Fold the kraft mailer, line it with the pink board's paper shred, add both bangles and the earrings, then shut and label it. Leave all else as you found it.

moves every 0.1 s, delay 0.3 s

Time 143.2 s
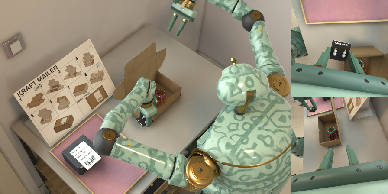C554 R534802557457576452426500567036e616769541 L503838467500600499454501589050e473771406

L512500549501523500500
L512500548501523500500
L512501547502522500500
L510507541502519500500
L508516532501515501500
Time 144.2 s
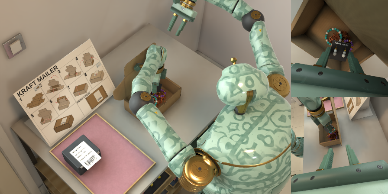C554 R534802557457576452426500567036e616769541 L513847510500600499521501598050e499781441

hold
hold
hold
hold
hold
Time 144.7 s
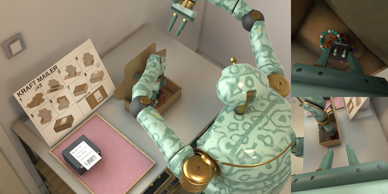C554 R534802557457576452426500567036e616769541 L513857510500600500521500598050e499786441

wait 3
L500499499500501500514
hold
hold
L501500500
L501497500
L501491499
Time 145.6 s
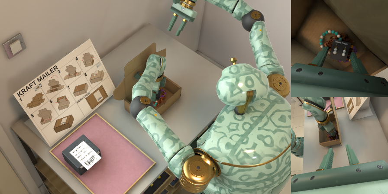C554 R534802557457576452426500567036e616769541 L513857510500600500522500597064e499786441

L500477499
L500461500
L497454496500496499497
L490457488500491499500
R498502497504500496500 L481463479500484498494
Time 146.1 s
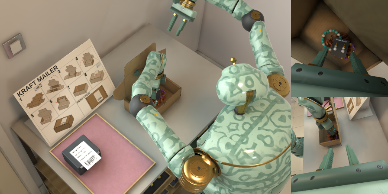C554 R534802557457576452426500567036e616769541 L513850510500600500522500598064e499783441

R496506494512500489500 L475469472500478497500
R494508492517500485503 L471473468501474497495
R493508492518500484500 L470474467501473497500
R494508493519500484500 L470473467500473497494
R495508493519500484500 L471473467500473497500
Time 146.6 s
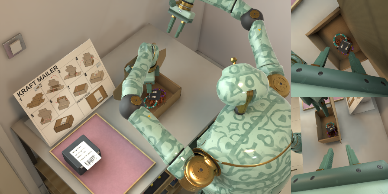C554 R532805555468588464426500567037e612765539 L503828499503600502489498599051e487767427

R490508487514500487500 L471474467500473497495
R481508477508500493500 L470474467500473496500
R481507478503500497500 L470479480501477497500
R491503489 L470489500500484498500
L472496517499490499500
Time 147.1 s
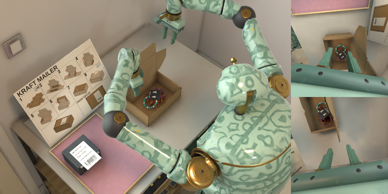C554 R526810548491599491426500567039e600758533 L486813481507599507442499581040e476761405

R501500501 L473500525500492500500
L478500520500494500500
L489500509
hold
hold
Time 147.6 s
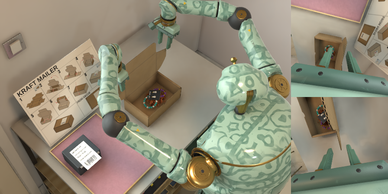C554 R524811546492599491426500567039e598758532 L471810488509599509426501567040e479762412

hold
hold
R497515500500500500491 L500515504500500500490
R495529501500500499485 L501529507500500499484
R495528501 L501528506
R497518499 L501518502
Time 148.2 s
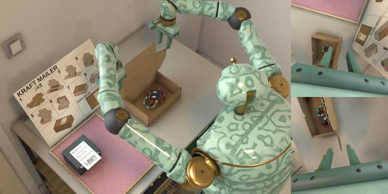C554 R523811546492599491426500567039e598758532 L471810488508599509426500567040e479762412

R500507498 L502507500
R501501499 L501501499
hold
R501500499499500500476 L500500500500500500476
R501499499
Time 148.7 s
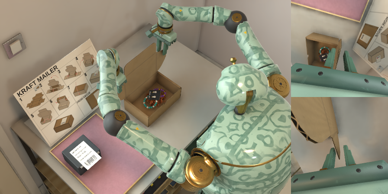C554 R522822546493599491426501567024e595764534 L471821490509599509426501567024e478768415

L501499499
hold
hold
hold
hold
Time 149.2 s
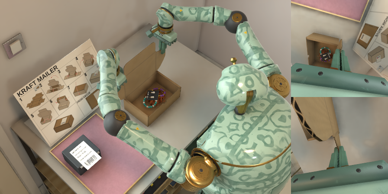C554 R522822546493599490426502567002e595764534 L471822490509599509426501567002e478768415

hold
hold
R501498499
hold
hold
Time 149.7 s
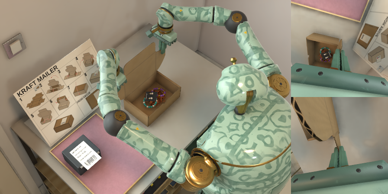C554 R522822546493599490426502567002e595764534 L471822490509599509426501567002e478768415

hold
hold
R501499497500507501500 L501499497500493501500
R502499493501514501500 L502499494500486501500
R502498489501521501500 L504499491500479501500
R502499486500527500500 L505499490500474501500
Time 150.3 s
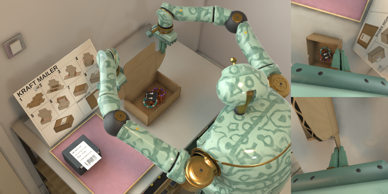C554 R522822546493599490427501568002e596764534 L471822490509599509425501566002e478768414

R501499483500531501500 L506500490500469501500
R500499482501534501500e506492499 L508500490500466501500
R497499480501536501500 L509499492500464501500
R495499478500537501500 L508499493500463500500
R493500479500537501500 L508500496500463500500
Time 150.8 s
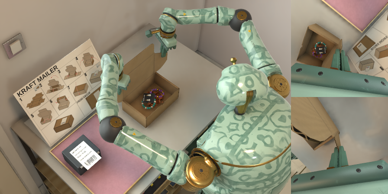C554 R522822539488599496467499594002e601762535 L473822486502599513403499524002e474767406

R491500479500538501500 L508500498500463500500
R489499481499536501500 L507500500500464500500
R488499482499533501500 L506499502500467499500
R488500485500529500500 L505500503500471499500
R489500488500524500500 L504500503500476500500
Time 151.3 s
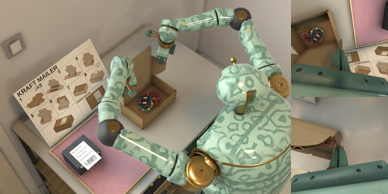C554 R519822528487599506537499593002e596759532 L477822483493599512411499455002e474767405

R492500491500517501500 L502499503500483500500
R495499494500511501500 L502499502501489500500
R500501495502505503500 L504501499503495503500
R504503494505501506500 L506503496505499506500
R508504493508499508500 L508504494507501508500
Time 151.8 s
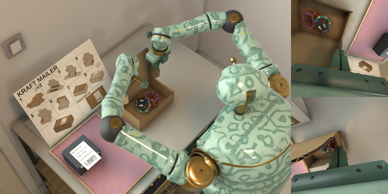C554 R513822522491599510574500567002e589759528 L479822484489599509440500420002e475767408

R509505493509498509500 L509506492508503509500
R509507493510497510500 L509508491509503511500
R509509493511497511500 L509509491510503512500
R510510493512496511500 L508510491510504512500
R510510493512496510500 L508511492509504512500
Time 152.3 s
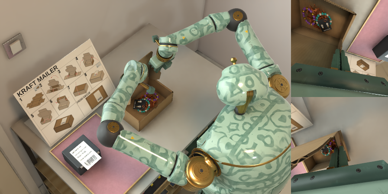C554 R516825519477595523575502566002e596758531 L482824482475595521441502420002e472768401

R509511494512496510500 L507512492509504513500
R508511495511496509500e498498498 L506511493508504512500
R505506496507497505500 L504507495505503507500
L502502498
R500500499500500500500
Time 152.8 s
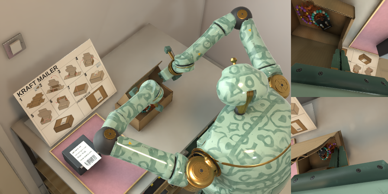C554 R521830515457581540570502571002e598757532 L486830477456581539435502424002e471770397

hold
hold
hold
hold
hold
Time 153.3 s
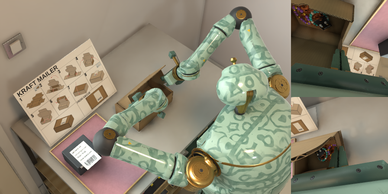C554 R522832515454578543569501572002e598757532 L487831476454578543434501425002e471770397

L501500500500500500518
hold
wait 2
L503494497
L510482490
L511476485501498496513
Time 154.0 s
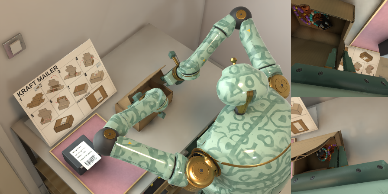C554 R522831514454578542569501573002e598757532 L487832476454578543434501425020e471770397

L502484485504494484500
L492493488507491473521
L487496489508490469500
L487495488508490469513
L488494489508489470500
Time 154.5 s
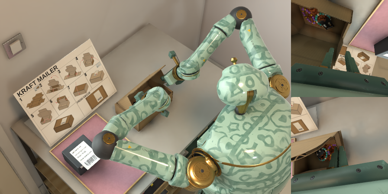C554 R522831515454578542569501573002e598757532 L489824471464582544440515422045e468771385

L490496491509489470512
L493499496509490469500
L496502501508490469510
L499505506508489470500
L501507508509489470511e503520488
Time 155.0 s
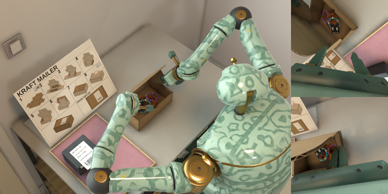C554 R522831514454578542569501573002e598757532 L483822466500585553472551418071e466783367

L502507508509490470500
L501506509509490469511
L500505509508490469500
L501506510508490472505
L504507514507492478500
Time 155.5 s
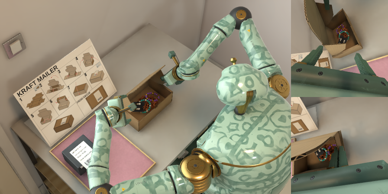C554 R522831514454578542569501573002e598757532 L482825469535562570529564429103e468798358

L508509519504495485500
L513511524502498493500
L514509523501499499460
L509504512500500501460
L503501502500500500460
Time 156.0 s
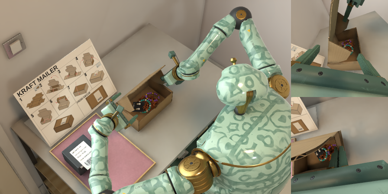C554 R522831514454578542569501573002e598757532 L484829477545536582563552442108e470809362

L500500499500500500478
hold
hold
hold
hold
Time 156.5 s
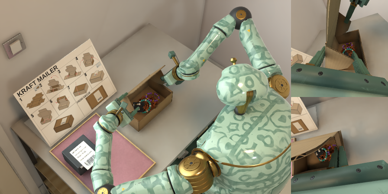C554 R522832514454578542569501573002e598757532 L487831482545536582563553443070e469810365

R500499500500500501518
hold
hold
hold
R504495497
R511482490
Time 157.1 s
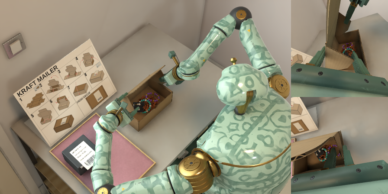C554 R522831515454578542569501573020e598757532 L487831482545536582563553443070e469810365

R515474489500494499512 L501501499501500501500
R514478500501480497500 L502503498503500504500
R513485510500469496515 L504505497505500506500
R514487514500465495500e559509514 L504506497506500507500
R513487513500464496512e553509508 L503506497505500507500
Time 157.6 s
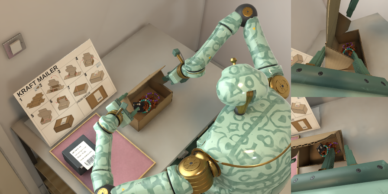C554 R527823512450578536558500581032e608753533 L487832482544535583562555444070e470810364

R511486512500464496500
R504486511500464496512
R489486508500463496500 L500501500500501501500
R477486505500463496512
R474486503500463496500
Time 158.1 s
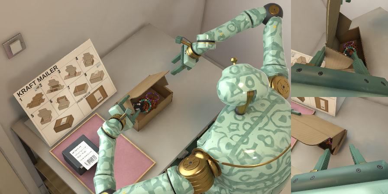C554 R533816519444583499495497600067e632759538 L489833481541532585557564449070e471812362

R475486502500465496509
R474487498500468497500
R472490488500476498500
R468495474500488500500
R473500469
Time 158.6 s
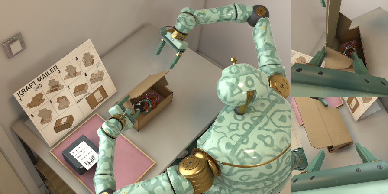C554 R519808521462586467434500575088e612761538 L489834481541532585557564448070e471813362

R490505477
R505509487e503499501
R510512493 L501500500
R510516493500500500500
R509520492499499498500
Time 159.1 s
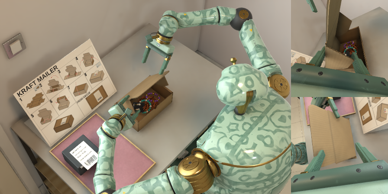C554 R510809509466587463426500568088e601760534 L489834481541532585557564448070e471813362

R508523493497499496500
R506524495496500495500
R504524498496500495500
R500522501496500495500
R497521504496500495500
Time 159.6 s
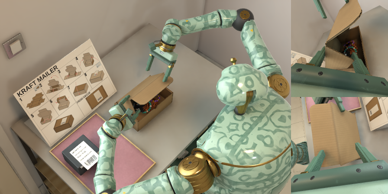C554 R514819506470586459427507568087e602764536 L489834481541532585555566449070e471813362

R495519506497499495500
R495517506497499495492
R495514505496500495500
R497511504496501495500
R500507501
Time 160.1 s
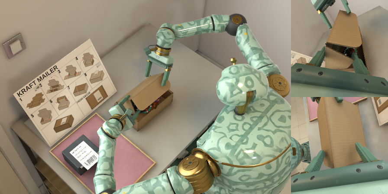C554 R512828507479585451428520566087e595771536 L489834481541532585556565449070e471813362

R501505500
hold
hold
L501499500499500500523
hold
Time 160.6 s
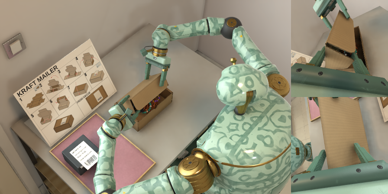C554 R512831508483583448429526565081e592773535 L489834481541532585556565449070e471813362

L500500499
hold
L498499497
L494495488
L491492481
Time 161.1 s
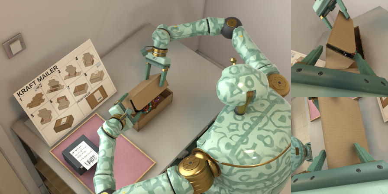C554 R512831508483584448429526565081e592773535 L489834480541533585556564448093e471812362

L490492478
R501503501502500502495 L491493481501500500482
R501506500506500506500 L494494486
R502508499509500509493 L496496491500500500473
R503510499511500511500 L496497492
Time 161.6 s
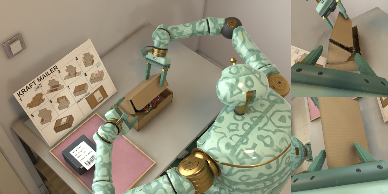C554 R512831508482584449429524566078e593773535 L484830471541532585557564449085e472810353

R504511498511500511497e517494505 L496497492500501500483
R505510497510500510500 L496496492
R505510497508500509500 L497497493
R505511497507500507500
R505510497504500504505
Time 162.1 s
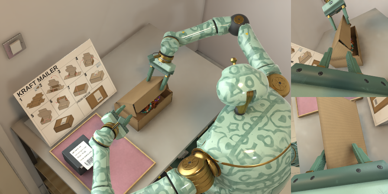C554 R513836507465587465427498568070e601771538 L482828467541532585556565448040e473808349

R505509497
R505508496499499498505
R505508496497500496500
R505507496496500495511
R507507495494500493500
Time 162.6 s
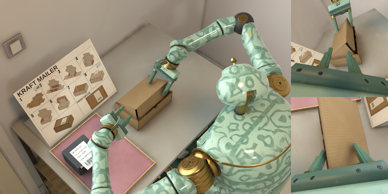C554 R515840505458586470427488567080e605771539 L482828466541532585556564448040e474808348

R507506494494500492508
R507508494
R505509495498500498504
R505510496
R504509497
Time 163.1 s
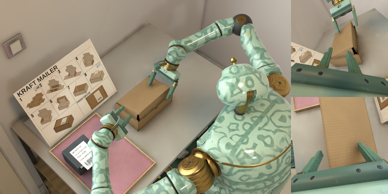C554 R518843503465587464426499568100e603773539 L481828466541532585556564448040e474808348

R502509499
R501507499
hold
hold
R501503500
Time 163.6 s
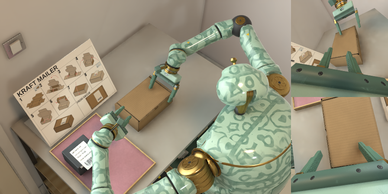C554 R519847502465586463426499568104e603776540 L482828466541532585556564448040e474808348

R501505500
hold
hold
R501496499
R501488499
R500488500
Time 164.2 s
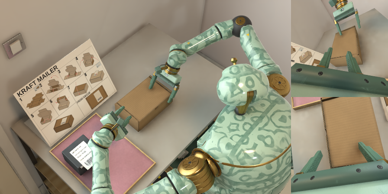C554 R519847502465586464426498568104e604776540 L482828466541532585556564448040e474808348

R501495500
hold
hold
hold
R501499499 L500499499
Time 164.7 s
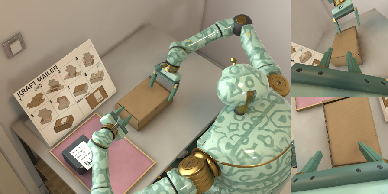C554 R519843502466587463426500568104e604774540 L482828466541532585556564448040e474808348

R501494499e501498499 L500494499e501496499
R501486499e504497499 L501486499e503491500
R501478499e505494497 L502479499e504485500
R501474500e505491497 L502474499e504482500
R500476500501500500500e504490496 L501475500e504483500
R500480500e503489496 L500480500e504484501
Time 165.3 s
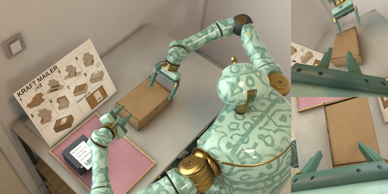C554 R519839501466587463426500568104e605772539 L481824466541532585556565448040e475804348

R500480499e503488496 L500481500e504483501
R500479499e503488496 L500480500e504482501
R500480500e502488495 L500480500e504482501
R500482500e502488495 L500481500e504483501
R500483500499500500500e502490496 L500483500e504484501
